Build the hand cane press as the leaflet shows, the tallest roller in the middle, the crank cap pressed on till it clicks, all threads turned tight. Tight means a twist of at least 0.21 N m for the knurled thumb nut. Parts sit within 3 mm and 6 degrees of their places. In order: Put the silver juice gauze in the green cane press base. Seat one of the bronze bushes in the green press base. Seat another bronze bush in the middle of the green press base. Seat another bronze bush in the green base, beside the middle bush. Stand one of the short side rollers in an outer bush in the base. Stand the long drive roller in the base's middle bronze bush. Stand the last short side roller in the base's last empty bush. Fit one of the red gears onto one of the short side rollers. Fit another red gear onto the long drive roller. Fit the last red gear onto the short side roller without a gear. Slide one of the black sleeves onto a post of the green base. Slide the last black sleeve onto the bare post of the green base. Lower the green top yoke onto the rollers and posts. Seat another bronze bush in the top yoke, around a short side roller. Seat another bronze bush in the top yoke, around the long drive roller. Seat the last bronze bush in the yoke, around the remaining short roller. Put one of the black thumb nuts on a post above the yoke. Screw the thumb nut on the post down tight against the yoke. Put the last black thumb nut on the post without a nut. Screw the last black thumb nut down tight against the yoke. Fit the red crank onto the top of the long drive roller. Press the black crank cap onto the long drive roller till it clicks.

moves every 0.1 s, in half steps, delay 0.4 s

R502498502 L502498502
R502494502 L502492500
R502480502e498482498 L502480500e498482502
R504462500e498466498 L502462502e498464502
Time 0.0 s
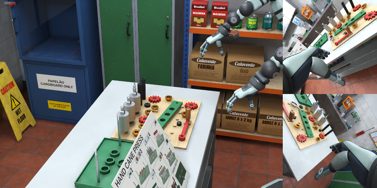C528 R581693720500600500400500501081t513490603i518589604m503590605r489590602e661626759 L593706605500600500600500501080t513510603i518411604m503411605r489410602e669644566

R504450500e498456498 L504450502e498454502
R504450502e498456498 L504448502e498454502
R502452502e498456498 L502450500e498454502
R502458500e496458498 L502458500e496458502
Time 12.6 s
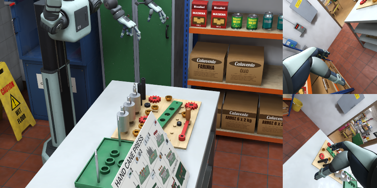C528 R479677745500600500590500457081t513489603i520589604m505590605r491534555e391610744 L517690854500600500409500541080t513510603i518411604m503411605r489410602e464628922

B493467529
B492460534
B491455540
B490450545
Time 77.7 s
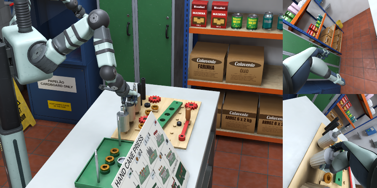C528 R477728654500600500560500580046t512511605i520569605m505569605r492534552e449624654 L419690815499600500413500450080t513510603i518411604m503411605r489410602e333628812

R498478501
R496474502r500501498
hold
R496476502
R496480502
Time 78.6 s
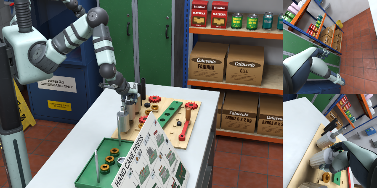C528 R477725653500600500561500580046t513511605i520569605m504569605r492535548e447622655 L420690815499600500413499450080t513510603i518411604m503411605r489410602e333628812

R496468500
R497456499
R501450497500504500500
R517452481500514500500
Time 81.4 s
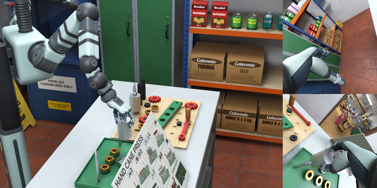C528 R471711592500600501589501455045t512511605i520569605m505569605r492536547e439614645 L420690815499600500413499450080t513510603i518411604m503411605r489410602e333628812

R494516501e509516488
R496502502e503506496
R496492505e498502501
Re497498504
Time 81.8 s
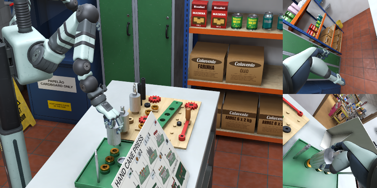C528 R462716588500600501581501441045t512511605i520569605m505569605r492536547e439615643 L419690815499600500413500450080t513510603i518411604m503411605r489410602e333628812

hold
hold
hold
R496498502498504501500
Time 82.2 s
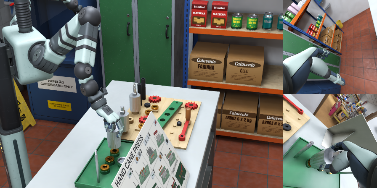C528 R462719588499600500581501441045t512511605i520569605m505569605r492536547e441617641 L420690815499600500413499450080t513510603i518411604m503411605r489410602e333628812

R496504502497506499500
R496506505
R496504502
R496506500
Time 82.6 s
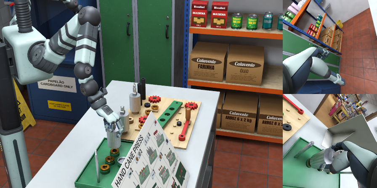C528 R462719588499600500581501441045t512511605i520569605m505569605r492536547e441617641 L420690815499600500413499450080t513510603i518411604m503411605r489410602e333628812

R496506500
R496508502
R496506502
Rt506545482i497474494m500476492
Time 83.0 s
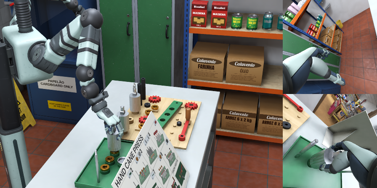C528 R462722588499600499579500439045t512511605i520569605m505569605r492536547e443619641 L420690815499600500413499450080t513510603i518411604m503411605r489410602e333628812

hold
hold
hold
R496502500t502525494i499487498m500488497
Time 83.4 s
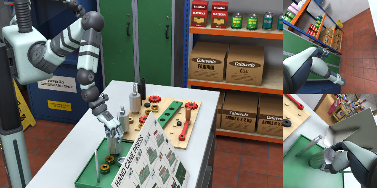C528 R462726588500600499579500439046t512511605i520569605m505569605r492536547e444621639 L420690815499600500413499450080t513510603i518411604m503411605r489410602e333628812

Rt499500500i501500500m500500501
R496500502t499500500i500501500m500501500
Rt499500500m500501500
Rt499500500i499501500
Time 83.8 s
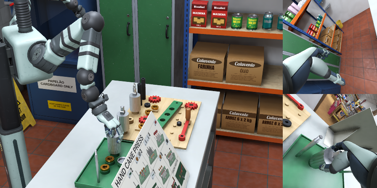C528 R462726588500600499579500439046t513510605i519569605m505568605r492536547e444621639 L420690815499600500413500450080t513510603i518411604m503411605r489410602e333628812

Rm500501500
Rt500496499i500505500m500505500
Rt501492499i500509500m500509499r500499504
Rt501491500i500511500m500511500r500497505
Rt500495500i500506500m500506500r500498506
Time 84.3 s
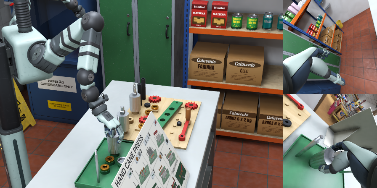C528 R462726588500600499579500439051t512507605i520571605m505571606r492536547e444622639 L419690815499600500413500450080t513510603i518411604m503411605r489410602e333628812

R497498499t500499500i500501500m500501500r500499505
Rt500502500i500497500m500498500r500500504
Rm500497500
Ri500497500m500497500
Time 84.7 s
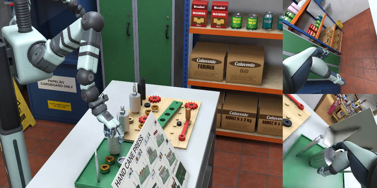C528 R462726589500600499579500439068t513500604i520581605m505580605r492534550e444622639 L419690815499600500413499450080t513510603i518411604m503411605r489410602e333628812

R497476499
R497434499
R504406507500496500500t500498500i500501500m500501500
R514400522502490499500
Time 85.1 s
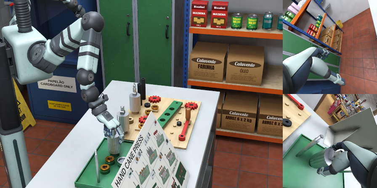C528 R462726589500600499579500439065t513501604i519579605m505579605r492534555e444622639 L419690815499600500413500450080t513510603i518411604m503411605r489410602e333628812

R534420541507480496500
R553452560511470494500
R562478575513462495500
R558490584513460495500
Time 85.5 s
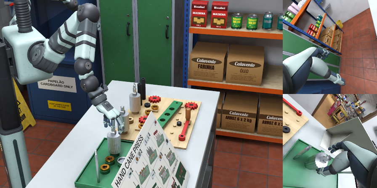C528 R463712589500600499580500441065t513500604i519578605m505578605r492534555e440615645 L419690815499600500413500450080t513510603i518411604m503411605r489410602e333628812

R547496593514458497500
R538494598514458497500
R531492602514458497500
R527494604515460498500
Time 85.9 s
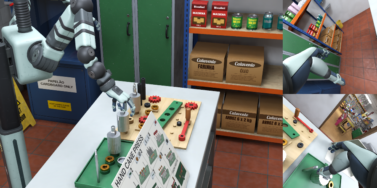C528 R474703604502600507592501461067t513499604i519579605m505579605r492534555e433608652 L419690815499600500413500450080t513510603i518411604m503411605r489410602e333628812

R526494605515460498500
R524494606516460500500
R517494605516460500500e511508512
R512494605516458500500e514512513
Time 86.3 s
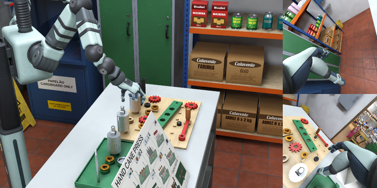C528 R483702625500598518600502490067t513499604i519579605m505579605r492534555e432607653 L419690815499600500413500450080t513510603i518411604m503411605r489410602e333628812

R502496606514458501500
R489496604515460503500
R481500595514464504500
R480512580511468503500
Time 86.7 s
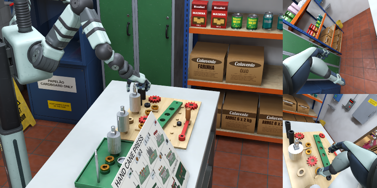C528 R487701648493596528598501520067t513499604i519579605m505579605r492534555e433608656 L419690815499600500413500450080t513510603i518411604m503411605r489410602e333628812

R484516554508478502500
R492510523
R497502504
R496498497500500500500
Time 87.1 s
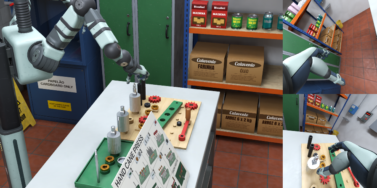C528 R485701670482592533588500547067t513499604i519579605m505579605r492534555e435609659 L419690815499600500413500450080t513510603i518411604m503411605r489410602e333628812

hold
R499498498
R499512498
R498536496500498500500
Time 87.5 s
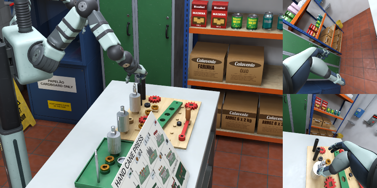C528 R484703675478591534585500553067t513499604i519579605m505579605r492534555e437611660 L419690815499600500413499450080t513510603i518411604m503411605r489410602e333628812

R498556496
R498564496
R499566498
R497566499
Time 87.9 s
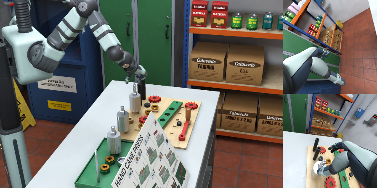C528 R484705675478591534584500554067t513499604i519579605m505579605r492534555e437612659 L419690815499600500413500450080t513510603i518411604m503411605r489410602e333628812

R497560499
R497548499
R497532499
R497514499
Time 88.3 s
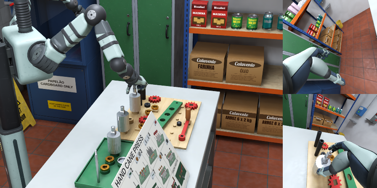C528 R484719675478591534584500554067t513499604i519579605m505579605r492534555e445620657 L419690815499600500413499450080t513510603i518411604m503411605r489410602e333628812

Re505506509
R497498499
Rt500505500i500497500m500497500
Rt500507500i500495500m500495500
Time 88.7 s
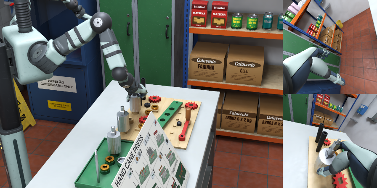C528 R484728675478591534584500554067t513499604i519579605m505579605r492534555e451627656 L419690815499600500413499450080t513510603i518411604m503411605r489410602e333628812

hold
Rt500506500i500495500m500495500
Rt500506500i500495500m500495500
Rt500506500i500495500m500495500
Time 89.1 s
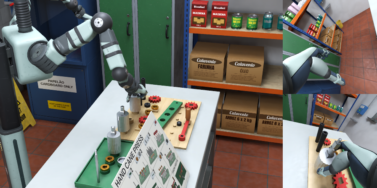C528 R484728675478591534584500554064t513501604i519578605m505577605r492534555e451628657 L419690815499600500413500450080t513510603i518411604m503411605r489410602e333628812

Rt500500501i501495500m500495500
Rt500501500i501500500m500499500
Rt501519498i500492500m500492499r500500499
Rt503537491i498484498m500485496r500500497
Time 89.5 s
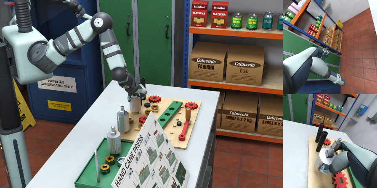C528 R484728675478591534584500554051t513508604i519571605m505571605r492534555e451628657 L419690815499600500413500450080t513510603i518411604m503411605r489410602e333628812

Rt505547483i498477496m500478493
Ri498477495
Rt505546481i498475494m500476492r500500498
R500496500r500500498
R498494501r500500498
R498492501
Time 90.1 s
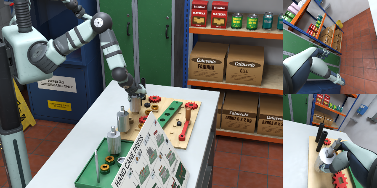C528 R484728675478591534584500554046t513511605i520569606m505569605r492534552e451628657 L419690815499600500413500450080t513510603i518411604m503411605r489410602e333628812

R498488501r500500498
R498486501
R498482501
R498476501t507546481r500501498
R498476501501500497500
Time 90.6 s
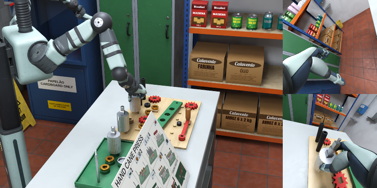C528 R484728675478591534584501554045t512511605i520569605m505569605r492534550e451628657 L420690815499600500413499450080t513510603i518411604m503411605r489410602e333628812

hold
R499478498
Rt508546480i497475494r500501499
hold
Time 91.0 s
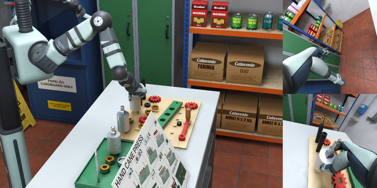C528 R484727675478591534584501554045t511511605i520569605m505569605r492534548e450626657 L420690815499600500413499450080t513510603i518411604m503411605r489410602e333628812

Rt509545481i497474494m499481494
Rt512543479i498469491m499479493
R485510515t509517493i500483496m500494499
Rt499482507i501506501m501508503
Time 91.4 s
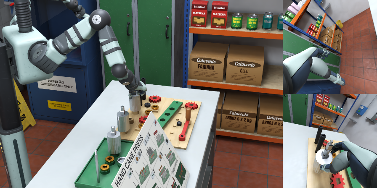C528 R485724674479592534584500554037t509515604i520568605m505563604r492535547e449625657 L420690815499600500413499450080t513510603i518411604m503411605r489410602e333628812

Rt491471511i501514502m501515504
Rt492473510
Rt494474509i500508501m500508502
Ri500504501m500504501
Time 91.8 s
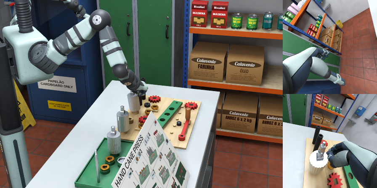C528 R486724674480592534584499554000t516549592i518554603m504546599r492536546e449624657 L420690815499600500413499450080t513510603i518411604m503411605r489410602e333628812

Rt497473506i500505500m500505500
Rt499462507i500508500m500509501r500499504
Rt501453505i501510500m500512501r500499505
Rt503447502i501512500m500513502r500499506
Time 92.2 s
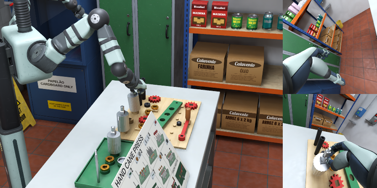C528 R485722676480592535584498554013t510539596i519568605m505561603r492536546e449624657 L419690815500600500413500450080t513510603i518411604m503411605r489410602e333628812

Rt505442497i501509500m500511501r500499505
Rt505442493r500499504
Rt507441490i500501500m500502500
Rt508442488i500498500
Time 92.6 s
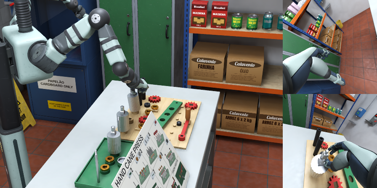C528 R486722676480592535584497555032t511530600i519577606m505571605r492535550e449624657 L419690815499600500413499450080t513510603i518411604m503411605r489410602e333628812

Rt507445487
Rt505453486i500497500
Rt503460486
Rt498469487i500497500
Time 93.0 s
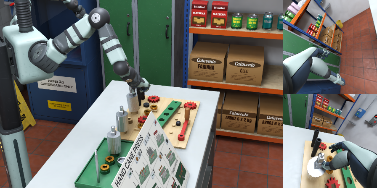C528 R487721676481592535584497555051t514518605i520584605m505580605r492534555e448623657 L420690815499600500413499450080t513510603i518411604m503411605r489410602e333628812

Rt496483492
Rt496512505
Rt493520507
Rt495522506
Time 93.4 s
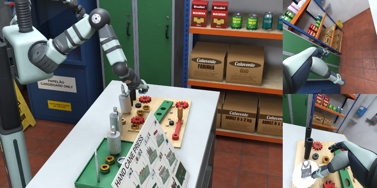C528 R485724675478592533584501555081t521480599i520581606m505579605r492534555e449624658 L419690815499600500413499450080t513510603i518411604m503411605r489410602e332628812

Rt495525505
Rt497523502
Rt500518500
R496498502t502514500
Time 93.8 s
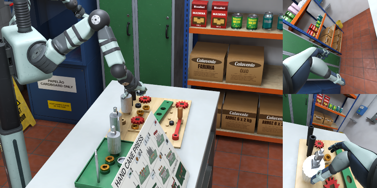C528 R483724674478592534584500554081t517481600i520579606m505579605r492534555e449625657 L419690815500600500413500450080t513510603i518411604m503411605r489410602e333628812

R488498500t504507500
R481498495t504503501
R478498489t506499501
R475500488t506496501
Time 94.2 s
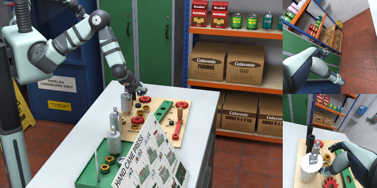C528 R484725674478592534584500554061t509506604i520579606m505579605r492534555e450625657 L420690815499600500413499450080t513510603i518411604m503411605r489410602e333628812

R476500493t507494501
R476498497500498500500t507492501
R476498502500496500500t507493500
R476500506500494500500t506495500
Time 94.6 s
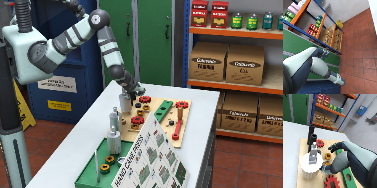C528 R481724673479592534584500554056t509510604i520579606m505579605r492534555e449625656 L419690815499600500413499450080t513510603i518411604m503411605r489410602e333628812

R481500511500492500500t503497500
R485498510500494500500t500498500
R489498504t497500500
Rt496501500
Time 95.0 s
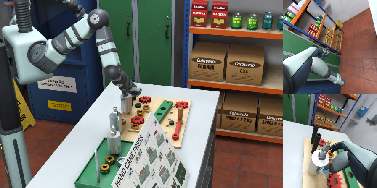C528 R477724672478592533583499556066t515500605i520579606m505579605r492534555e449624655 L419690815499600500413500450080t513510603i518411604m503411605r489410602e333628812

hold
R499500498
R499502498500502500500t499500500
R494508497498512501500
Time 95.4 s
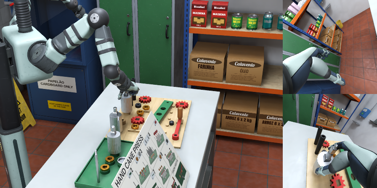C528 R474724674477592533581499559068t515499605i520579606m505579605r492534555e448623656 L419690815499600500413499450080t513510603i518411604m503411605r489410602e333628812

R491514496499518503500
R492518498500514500500
R496518497500506500500
R499510498
hold
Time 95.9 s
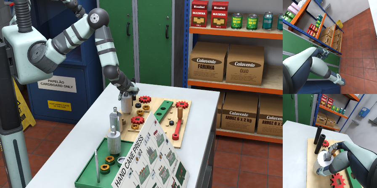C528 R474725674478592533583500556067t513499605i520579606m505579605r492534555e448623656 L419690815499600500413499450080t513510603i518411604m503411605r489410602e333628812

hold
Rt500502500i500498500m500498500
Rt500505500i500496500m500495500
Ri500496500
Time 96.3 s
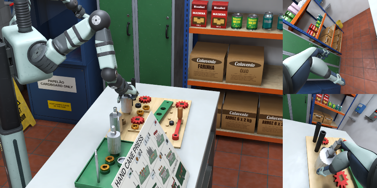C528 R473728674479592534586500551067t513499605i520579606m505579605r492534555e450625656 L419690815499600500413500450080t513510603i518411604m503411605r489410602e333628812

Rt500504500i500496500m500495500
Rt500504500i500496500m500495500
Rt500504500i500496500m500495500
Rt500504500i500496500m500495500
Rt500504500i500496500m500495500
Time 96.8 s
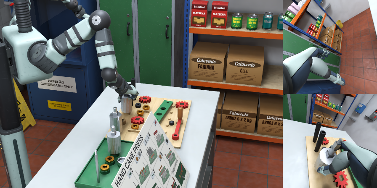C528 R473728674479592534586500551058t513504605i520575605m505574605r492534555e450625656 L419690815499600500413500450080t513510603i518411604m503411605r489410602e333628812

Rt500499500i500495500m500500499
Rt500502500i500499500m500499500
Rt501521498i499491499m500490498r500500499
Rt503538490i499483497m499481495r500500498
Rt504546483i498477495m499477492
Rt504544484r500500498
Rt505545483i498475494m500475492r500500498
Rr500500498
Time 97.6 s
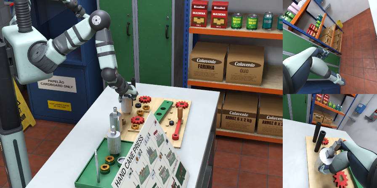C528 R473728674479592534586500551049t513508605i520569605m505569605r492534555e450625656 L419690815499600500413499450080t513510603i518411604m503411605r489410602e333628812

Rt505545482r500500498
hold
Rr500500498
R498496501
R498494501
R498490501i497475494r500501498
R498486501
R498484501
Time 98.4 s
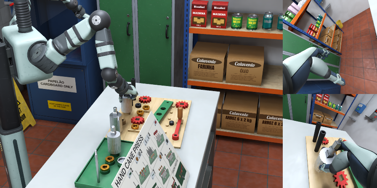C528 R473729674479592534586501551046t513510605i521568605m505568605r492534550e450625656 L419690815499600500413500450080t513510603i518411604m503411605r489410602e333628812

R497478499
R496476500r499501499
R496480500
R497478499
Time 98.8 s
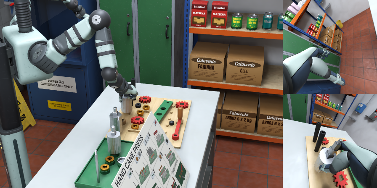C528 R473728674479592534586501551046t512510605i520568605m505568605r492535548e449625656 L420690815499600500413499450080t513510603i518411604m503411605r489410602e333628812

R499482498
hold
R497488499
R497478499
